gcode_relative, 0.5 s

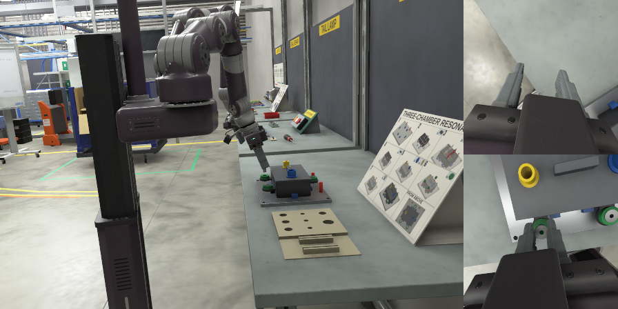R 344 152 90, 33 -9 -94, -21 -98 2, 20. L 348 398 135, 34 25 -91, 58 -81 0, 50. Base. Camera -23 -1097 410, 19 96 -21, 98 -21 -7

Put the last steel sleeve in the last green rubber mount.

T1 G91 G1 X-0.8 Y0.5 Z-16.3 A-0.9 B0.4 C0.0 S10.4
